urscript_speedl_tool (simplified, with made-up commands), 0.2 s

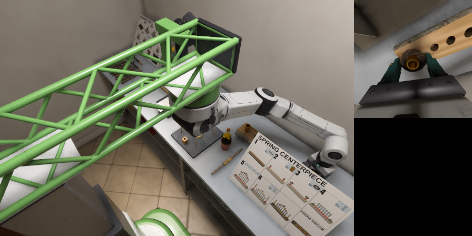R 563 975 443, 0 100 0, -39 0 92, 65. Base. Camera 1057, -6 76 65, 100 8 0

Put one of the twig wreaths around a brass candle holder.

speedl(in_tool([0.000, 0.001, 0.054, 0.00, 0.00, 0.00]), a=5)
rq_move(104)
set_base([0.000, 0.000, 0.00])
